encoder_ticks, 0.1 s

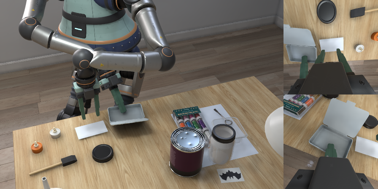R joints 74 -22 -113 82 -144 49 -111, 308 291 18, 33 59 -74, 88 -48 0, 0. L joints 55 44 -53 102 67 -104 94, 442 235 79, 0 0 -100, 73 -69 0, 40. Torso joints 285. Camera 1160 797 851, -71 -35 -61, -44 90 -1
2887,1796,765,2977,404,2605,787,0,2670,2551,1443,3210,2816,861,3114,40,285

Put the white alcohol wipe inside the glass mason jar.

2882,1793,759,2966,414,2601,781,0,2645,2545,1431,3191,2790,895,3101,40,284
